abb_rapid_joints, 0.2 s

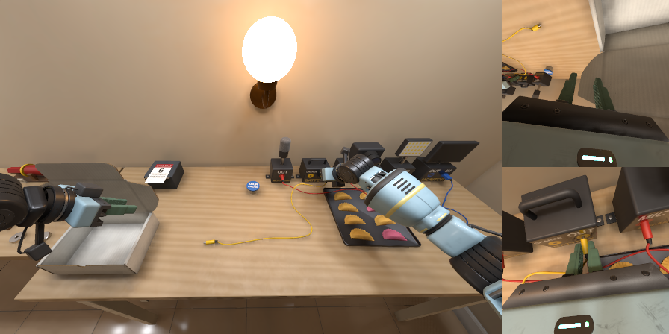R joints 71 41 -54 80 41 -61 35, 669 -322 875, 60 0 -80, 0 -100 0, 11. L joints 69 90 -53 134 76 -51 20, 428 330 1015, 54 -30 -79, 48 88 -1, 32. Torso joints 458. Base. Head 0 41. Camera 164 0 1383, 75 0 -66, 0 -100 0
T_ROB_R: MoveAbsJ [71.4,41.0,-54.5,80.3,41.1,-60.6,34.6], vmax, fine, tool0;
T_ROB_R: g_MoveTo 10.6;
T_ROB_L: MoveAbsJ [69.2,89.8,-52.8,133.9,75.8,-51.0,19.8], vmax, fine, tool0;
T_ROB_L: g_MoveTo 31.8;
Set_torso [458.3];
Set_base [0.0,0.0,0.0];
Set_head [-0.1,41.3];

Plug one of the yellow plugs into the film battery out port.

T_ROB_R: MoveAbsJ [72.0,39.9,-54.5,77.9,41.0,-59.4,33.6], vmax, fine, tool0;
T_ROB_R: g_MoveTo 0.0;
T_ROB_L: MoveAbsJ [69.2,89.4,-52.8,133.6,75.8,-51.3,19.7], vmax, fine, tool0;
Set_base [0.3,-0.1,0.0];
